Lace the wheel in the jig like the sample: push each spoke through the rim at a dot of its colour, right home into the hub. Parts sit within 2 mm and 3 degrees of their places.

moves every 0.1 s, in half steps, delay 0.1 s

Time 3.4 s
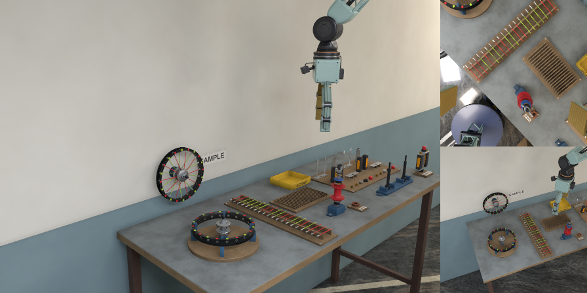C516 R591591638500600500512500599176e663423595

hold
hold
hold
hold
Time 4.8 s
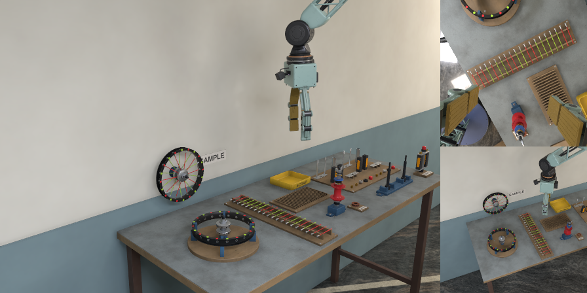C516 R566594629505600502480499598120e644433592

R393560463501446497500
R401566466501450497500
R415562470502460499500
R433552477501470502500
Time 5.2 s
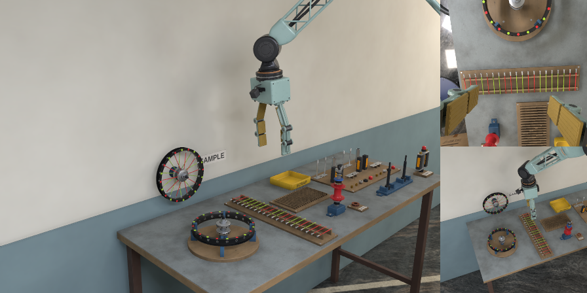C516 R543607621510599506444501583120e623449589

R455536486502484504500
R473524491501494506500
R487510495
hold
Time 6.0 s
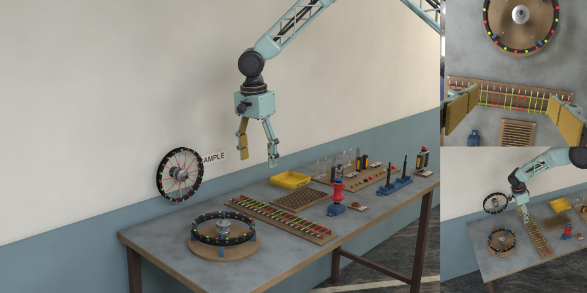C516 R532615617508599508432500573120e614457586

R506508495500500500460
R518522487502500499460
R531538476503500496460
R543552466506502495460
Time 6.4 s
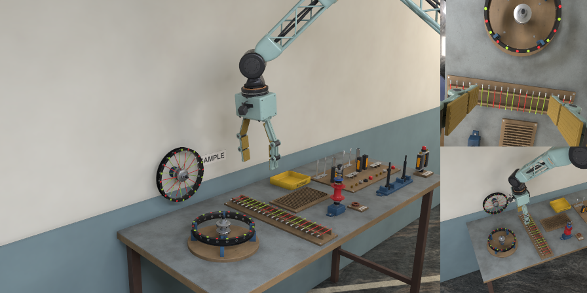C516 R533617616508599508432500573117e614457586

R553560459506502495460
R559566452506500495460
R563570452506500495460
R566572448505500493460
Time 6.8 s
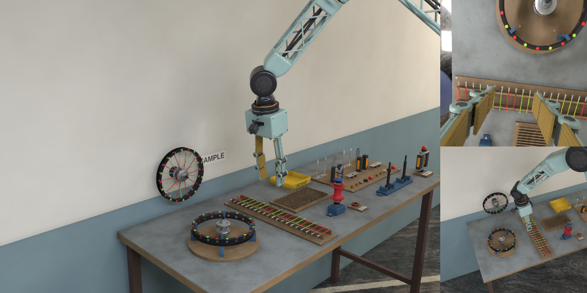C516 R544630607512599512433499574061e611459580

R568572447504500494463
R566574448504500494500
R562572450502500495500
R560568453502498495500
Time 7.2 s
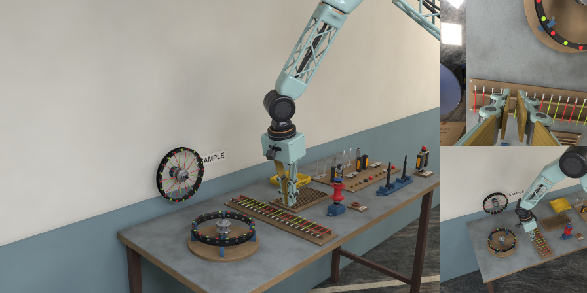C516 R559646596515597517433498574009e606463573

R557562457500498496500
R550554460498498496500
R539542470498500496500
R526530481
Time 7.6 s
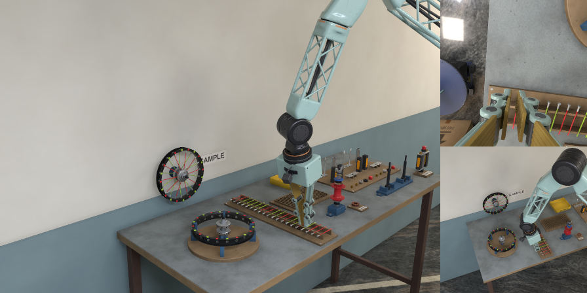C516 R571660586517597518431499573009e601469567

R514518489
hold
hold
hold
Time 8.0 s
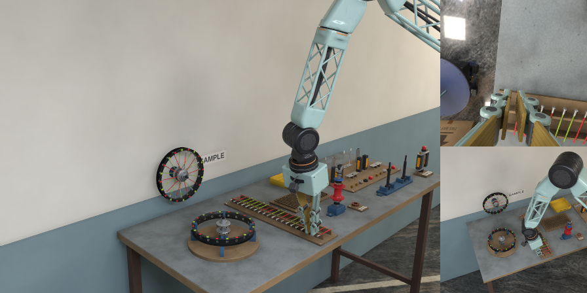C516 R574665584518597518432499573009e599472565

hold
R505516496
R509530491
R508534494
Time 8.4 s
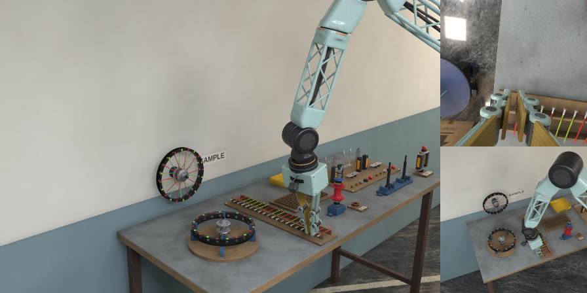C516 R575666583519597518432500573009e598473565

R507526501500500500500
R507514505
R506506508
R505500506
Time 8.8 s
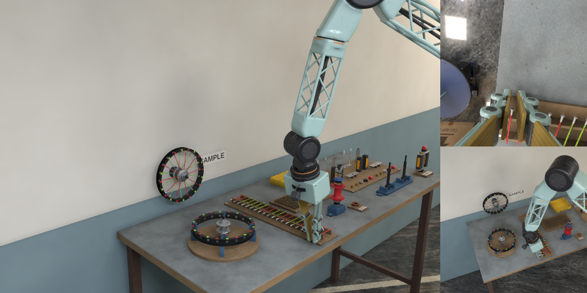C516 R576672583519597518432500573009e595477565

hold
hold
R502500499500500500491
hold
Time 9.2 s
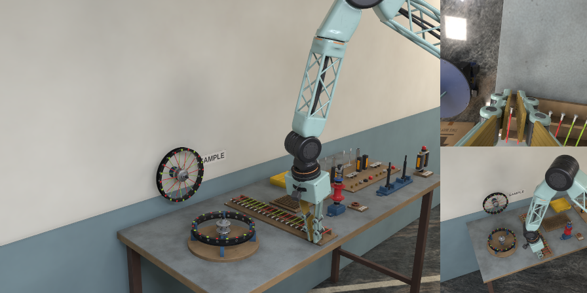C516 R577672584519597518432500573009e595477566

R500500500
hold
hold
hold
R495498494
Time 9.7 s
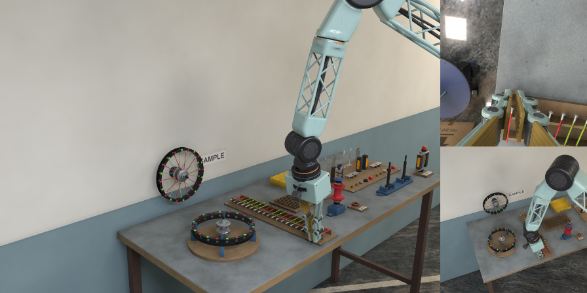C516 R577672584519597517432500573005e595477566

R488492488
R480478481500502500500
R472466478500508500500
R461466492496524500500
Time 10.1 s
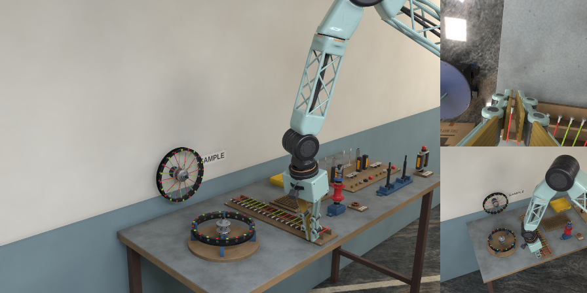C516 R574668581519597517433500574005e596476564

R457478512493544499500
R461488521488564499500
R468494517487580500500
R477496516487586500500
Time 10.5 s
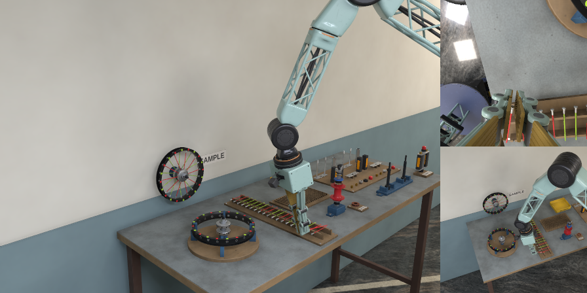C516 R566664583524597505465504593005e597475570

R480500514487586500500
R484502512487588500500
R486504511488588499500
R490504511488588499500
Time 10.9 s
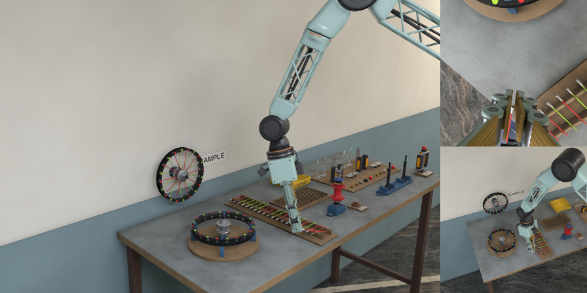C516 R561664585521596483528511595005e598478585

R490504511488588499500
R490502511490588498500
R492504511490588498500
R491506509490588498500
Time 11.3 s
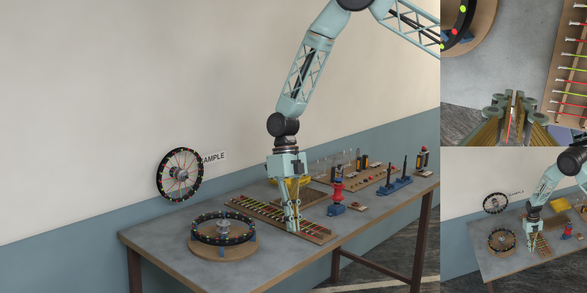C516 R559664587506594467580515558005e601478598

R494504510491586495500
R494504510491580495500
R495504509494574496500
R495504509494570496500
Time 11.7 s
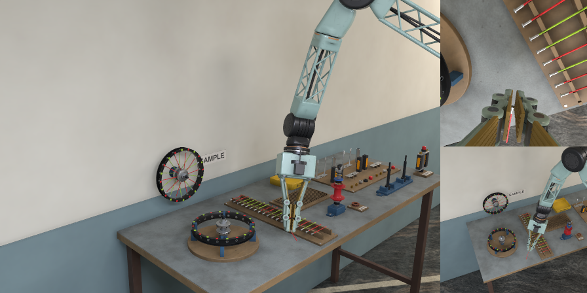C516 R557665589487592463599514499005e605476605

R495504507494564496500
R495504507494560496500
R494502505496558495500
R496502506496556497500
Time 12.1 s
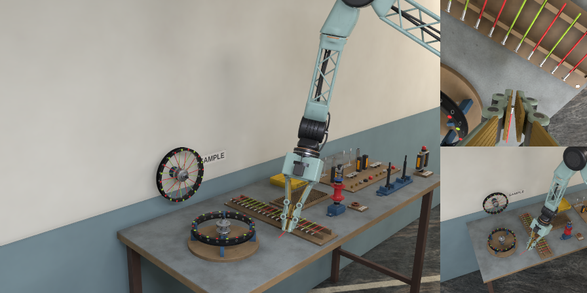C516 R556666590473591468587509452005e606475606

R496502506496556497500
R494502505496554497500
R495502504496554495500
R495502504496556497500
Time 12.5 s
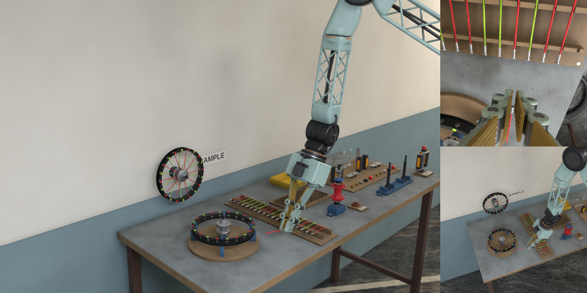C516 R555667591464591478561505421005e606474603

R495502507496558497500
R494504505498558496500
R495502504498550496500
R495502504499532498500
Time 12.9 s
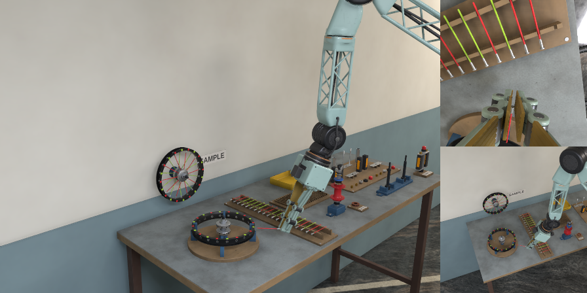C516 R555668593460591491523500403005e604473596

R497500504500514500500
hold
hold
R497500499
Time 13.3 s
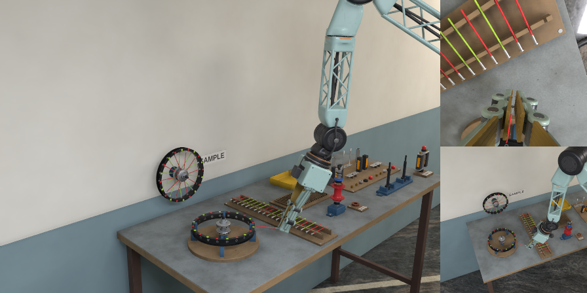C516 R554668593460591495512500401005e603473593

R496500500
R491498500
R486496498
R476496496
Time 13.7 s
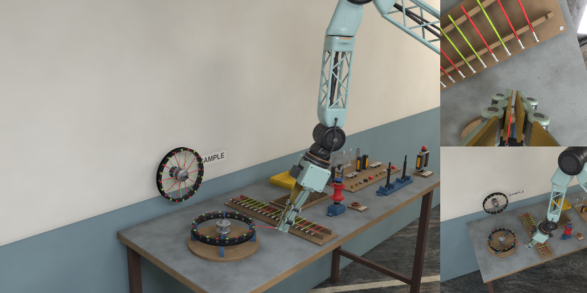C516 R553667593460591495513500401005e603473593

R469494495
R462492496
R457492494
R455494495
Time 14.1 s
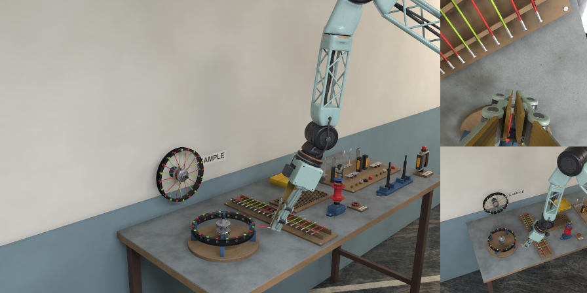C516 R546666592460591495513500401005e602473591

R456494497
R462494496
R467494496
R476496496
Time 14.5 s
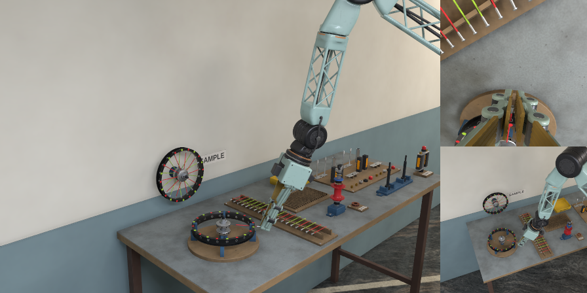C516 R537665591460592495513500401005e601473588

R483496497
R488496499
R488498499
R488498499
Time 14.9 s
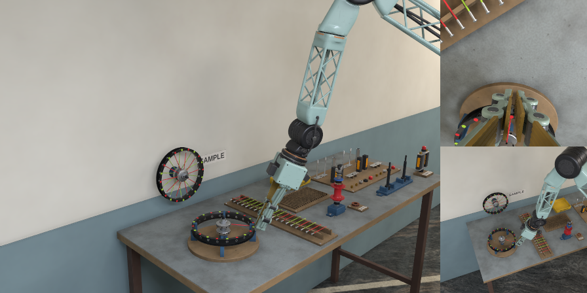C516 R533664591460591495513500401005e601474587

R488498499
hold
hold
R498500501500500500510
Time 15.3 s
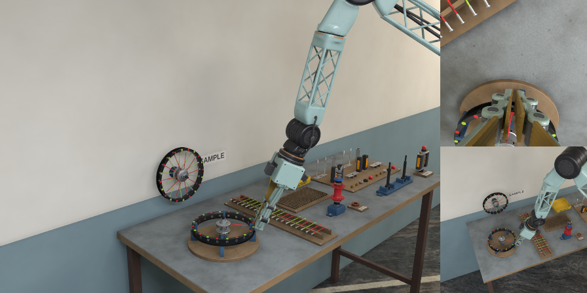C516 R532664590460591495513500401005e600474586

R498500501500500500504
hold
hold
hold
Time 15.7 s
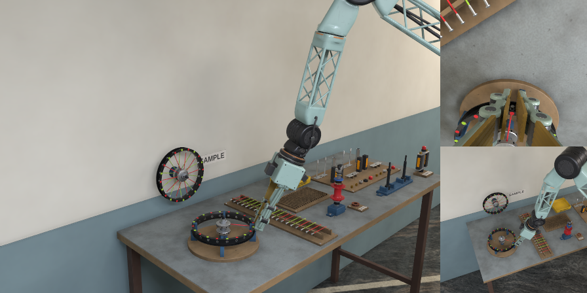C516 R532664590460591495513500401010e600474586

hold
R500500500
R507500501
R514502502
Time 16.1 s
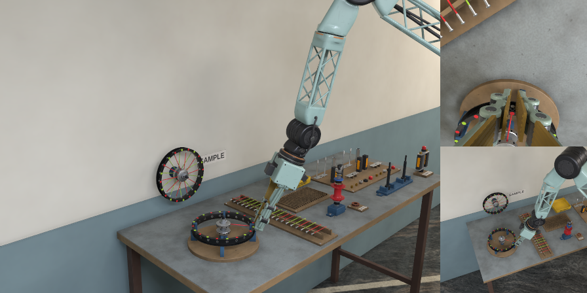C516 R532664590460591495513500401010e600474586

hold
hold
hold
R502500499499500498490
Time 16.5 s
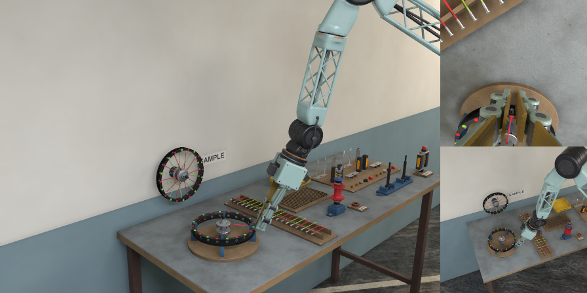C516 R534664591459591495513500401010e601474587

hold
hold
hold
hold
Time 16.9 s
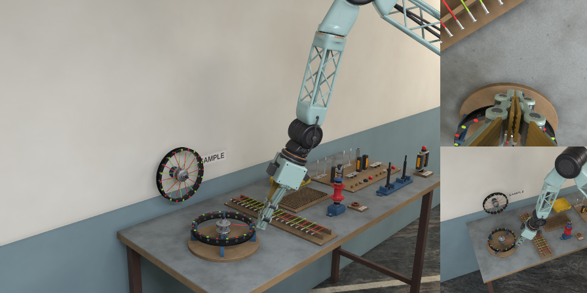C516 R534664591460592495513500401000e601474587

hold
R496498500
R491498500
R488498499
R493500499
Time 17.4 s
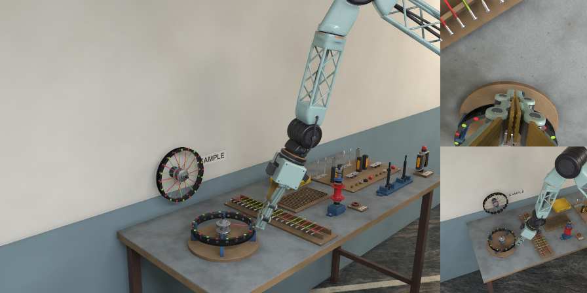C516 R533664590460592494513500401000e601474587

R497500499
hold
hold
R507492501
R519486502
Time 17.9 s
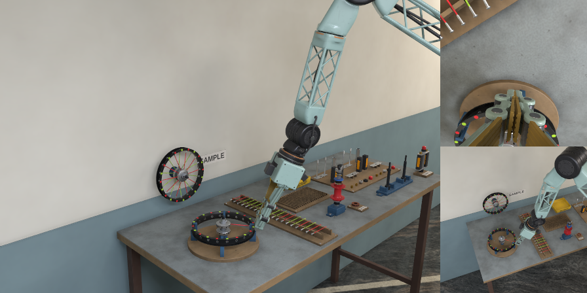C516 R532664590460592495513500401000e601474586

R527488500503492501500
R526494499505480502510
R524498495510458502500
R526496494512436503500
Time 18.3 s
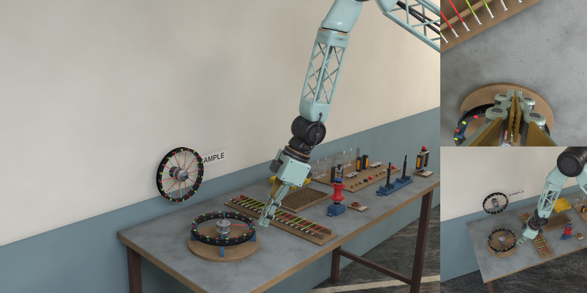C516 R537662590460591494519502402000e603471587

R525500492512428503500
R523502493512426503500
R522502494512426501500
R522502494512430501500
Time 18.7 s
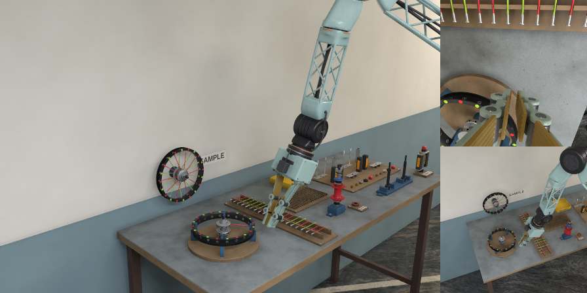C516 R542661589463591484564513424010e605470593

R522502494512430501500
R521502492510430502500
R522502494510430502500
R522502494510430502500
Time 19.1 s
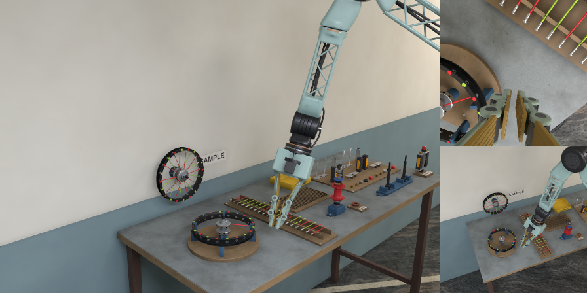C516 R546661588472593475593520469010e606471597

R522502491510428502500
R522504494512426501500
R526504494512420501500
R525504492512412501500
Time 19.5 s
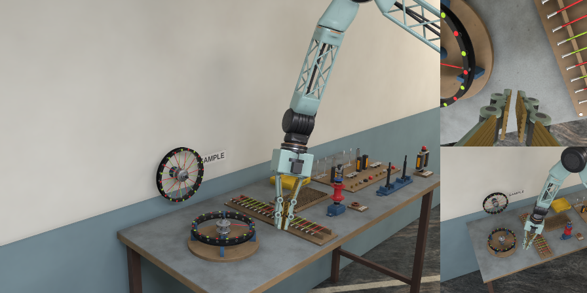C516 R551662586485595471595522524010e605472597

R528504493513410498500
R527504491514410498500
R528504493514410498500
R526504494513410496500
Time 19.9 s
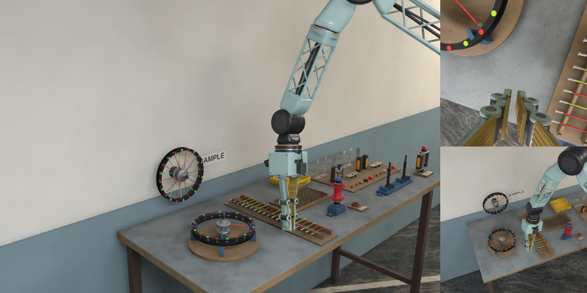C516 R556662585503597476559518579010e602473592

R527506496515410495500
R527506496515410495500
R530506497516410492500
R529508500516412492500
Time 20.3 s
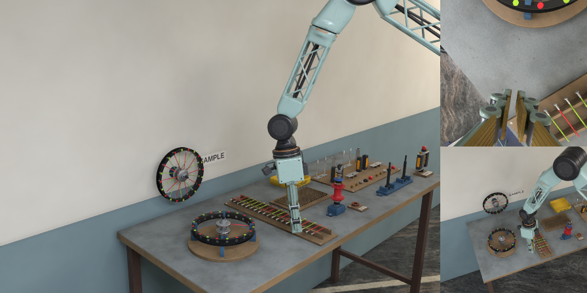C516 R562664584516598492495509599010e599474581

R528510502516420492500
R529512504514432493500
R524514504511454495500
R522512505507478497500
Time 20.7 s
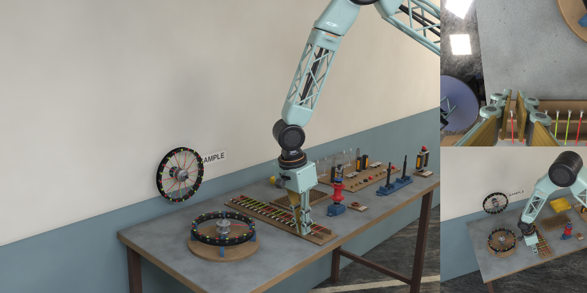C516 R568666585519597512440502580010e597475570

R513506505504492498500
hold
hold
hold
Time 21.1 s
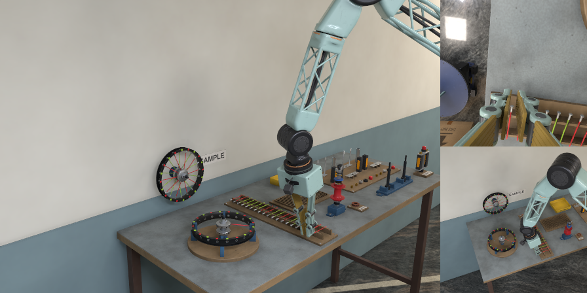C516 R571667586519597517432500573010e597475568

R503512501
R504522503
R504524505
R507518505
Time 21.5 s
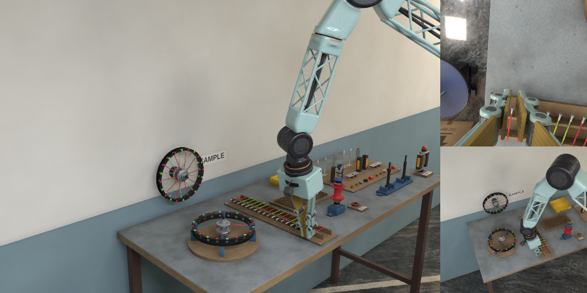C516 R572670586519597517432500573010e595477568

R507510505
R507504505
R504500505
R502500504
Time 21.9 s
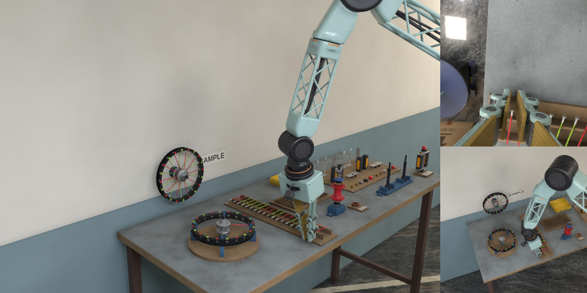C516 R573672587519597517432501573010e594479569

hold
R500500500500500500490
hold
hold
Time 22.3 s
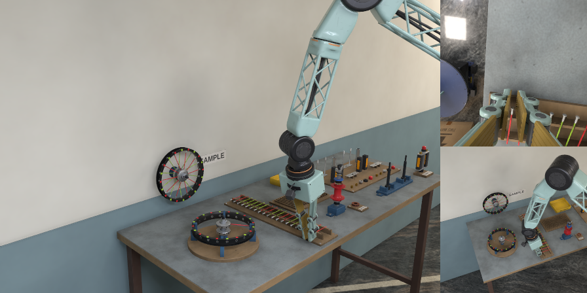C516 R573672588519597517432500573009e594479569

hold
hold
hold
R494496496
R488490488
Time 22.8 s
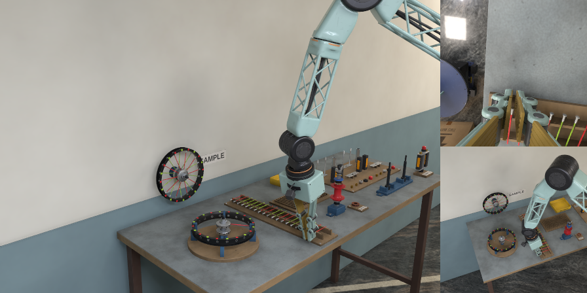C516 R573672588519597517432500573005e594479569

R480476481500502500500
R473466477501508502500
R473466486499526503500
R474474501497546504500
